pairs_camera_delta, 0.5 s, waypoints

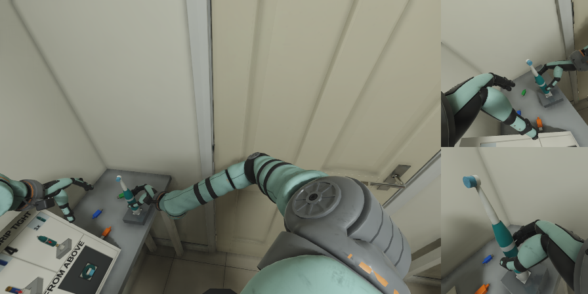R -324 192 658, -90 43 10, -23 -63 74, 33, tips 13 16 104, 18 62 105, 4 62 105. L -391 154 503, 16 74 65, 12 64 -76, 81, tips 13 10 103, 20 -89 104, 5 -89 105. Base. Camera 678, 1 -77 -64

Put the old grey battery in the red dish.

R: position x=-1 y=+4 z=+0 rotation rx=-0.9 ry=+36.7 rz=+28.7 thumb thumb_x=+0 thumb_y=+0 thumb_z=+0 index index_x=+0 index_y=+0 index_z=+0 middle middle_x=+0 middle_y=+0 middle_z=+0 | L: position x=+0 y=+1 z=+0 thumb thumb_x=+0 thumb_y=+0 thumb_z=+0 middle middle_x=+0 middle_y=+0 middle_z=+0 | base forward=+0 left=+0 turn_left=+0.0
